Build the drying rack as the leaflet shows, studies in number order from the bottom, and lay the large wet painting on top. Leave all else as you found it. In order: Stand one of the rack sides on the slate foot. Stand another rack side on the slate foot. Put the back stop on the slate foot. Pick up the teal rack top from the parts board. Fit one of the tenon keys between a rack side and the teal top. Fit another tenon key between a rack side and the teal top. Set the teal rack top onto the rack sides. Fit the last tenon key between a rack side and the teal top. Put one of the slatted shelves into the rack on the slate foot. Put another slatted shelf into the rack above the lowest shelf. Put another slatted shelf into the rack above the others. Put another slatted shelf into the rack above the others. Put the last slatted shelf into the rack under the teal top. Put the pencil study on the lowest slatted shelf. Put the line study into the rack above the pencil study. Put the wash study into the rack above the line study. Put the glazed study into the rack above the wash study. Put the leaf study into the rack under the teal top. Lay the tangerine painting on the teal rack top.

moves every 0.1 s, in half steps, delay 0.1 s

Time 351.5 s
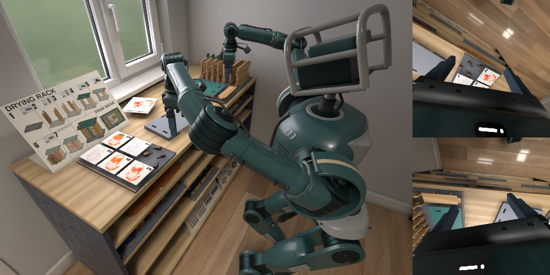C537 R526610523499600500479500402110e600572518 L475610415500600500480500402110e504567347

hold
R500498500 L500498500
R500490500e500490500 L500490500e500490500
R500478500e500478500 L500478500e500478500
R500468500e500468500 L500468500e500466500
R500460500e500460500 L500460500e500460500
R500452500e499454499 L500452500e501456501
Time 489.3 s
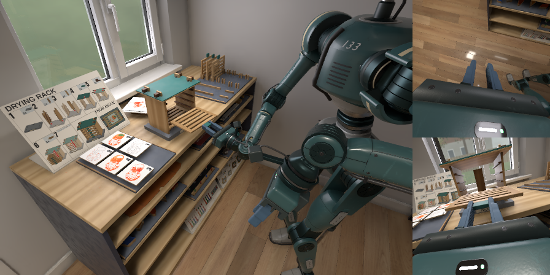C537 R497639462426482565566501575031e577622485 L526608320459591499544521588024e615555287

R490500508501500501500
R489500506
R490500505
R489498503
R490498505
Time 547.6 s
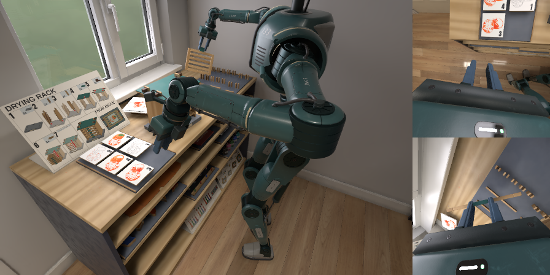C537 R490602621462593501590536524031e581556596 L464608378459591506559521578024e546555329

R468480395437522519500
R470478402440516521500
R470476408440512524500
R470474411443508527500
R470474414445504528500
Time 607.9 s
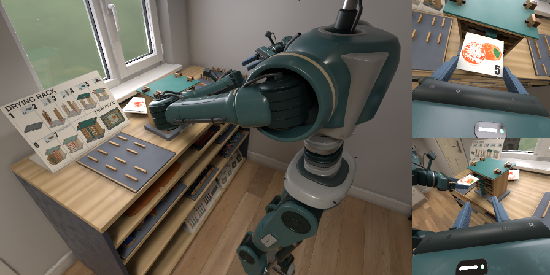C537 R544591507410537477474497597046e663566496 L490613465438562548560499580099e473578383

R548534546505534453500e515496487 L506496514
R549536547506536452500e504500496 L505498507
R547532543508534456500
R533522530506522470500
R518510516505512483500
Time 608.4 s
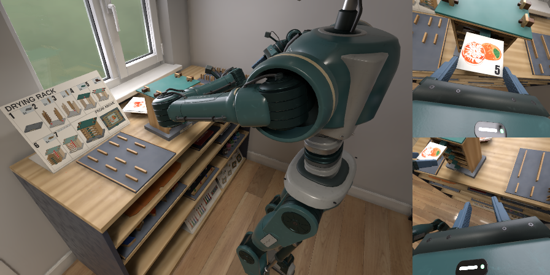C537 R556599519429570505502496600046e667565492 L492612468438562548561499579099e474578387

R511506512502508489500
R510506509501506490500
R510508509502506491500
R510508507504506490500
R512506508504506490500e494506503
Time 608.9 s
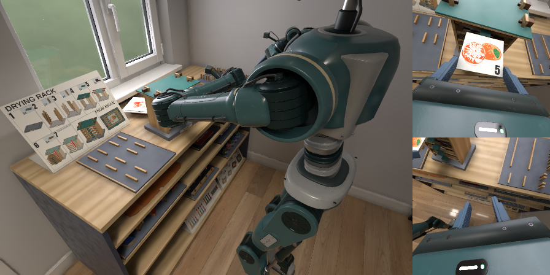C537 R559601521436576510508494599046e666564494 L492612468438562548561499579099e474578387

R516506512502506489500e496530499
R515508511501506490500e487560496
R512508511502506489500e474588496
R512510511505506486500e459602495
R513510512506508484500e457584496
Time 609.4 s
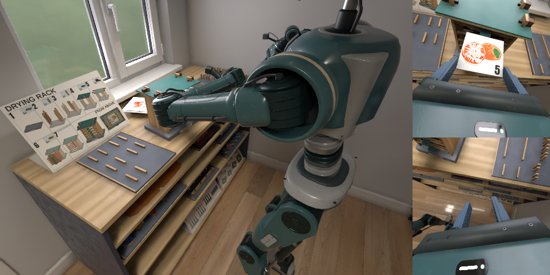C537 R563603524446583516514489598046e663576493 L492612468438562548561499579099e474578387

R516512515506510481500e462558500
R522512517506510481500e463540502 L500500500
R524510519508510480500e470530503
R519510515505510483500e478520504
R513506509504506487500e483512504
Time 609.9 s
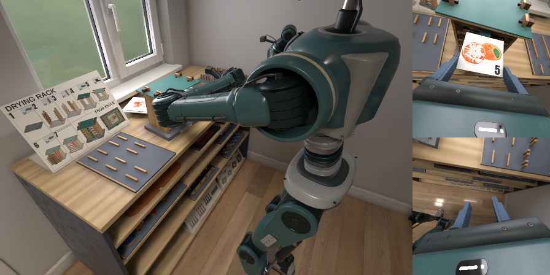C537 R569606529463589526520481596046e653591493 L492612468438562548561499579099e474578387

R507504507503504494500e492508500
Re497504500
R501500501501500499500
hold
hold
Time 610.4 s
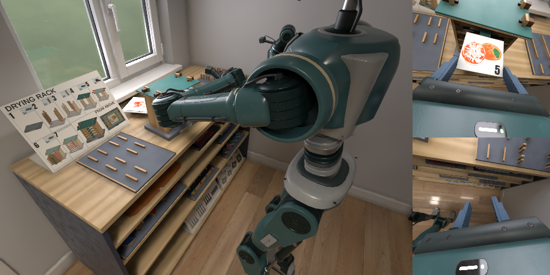C537 R570607530467590528522479595046e650593493 L492613468438562548561499579099e474578387

L493500505
L485500511
L474498520
L466498526
L459500533
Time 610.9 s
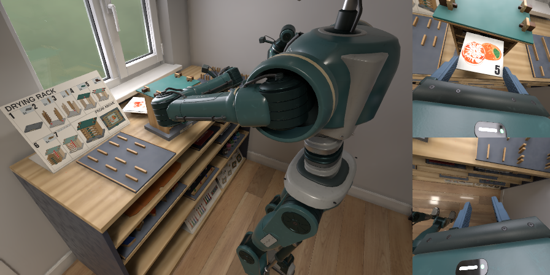C537 R570607530468590528521478595046e651593493 L487612471438562548561499580099e474577387

L454500536500500503500
L454500536
L459502533
L469504526
L477504520
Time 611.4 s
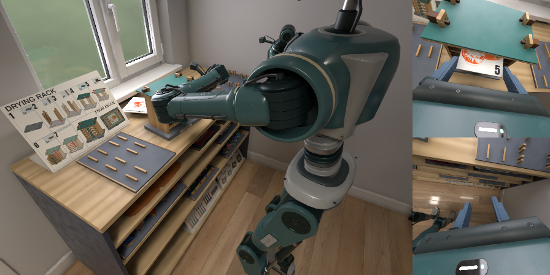C537 R570607530468590528521478595046e651593493 L476613480437562548560500580099e474575388

L484502512
L490502508
hold
hold
hold
L500500500
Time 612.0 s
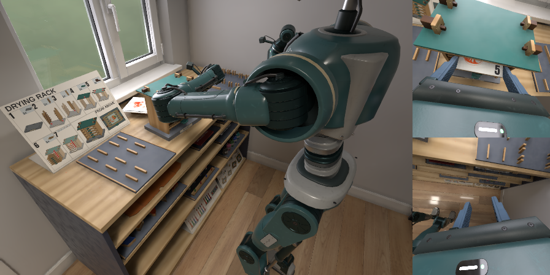C537 R570607530468590528521478595046e651593493 L473614482437561548561500580099e474575389

L500500500500500500510
L500500500500500500507
hold
hold
hold
L507498495
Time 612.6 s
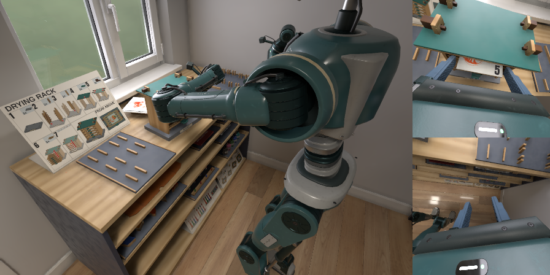C537 R570607530468590528521478595046e651593493 L473614482437561548561500580109e474575389

L514496488501500499500
L522496482507496498500
L526498480517488496500
L523500483534480493500
L518502486548472489500
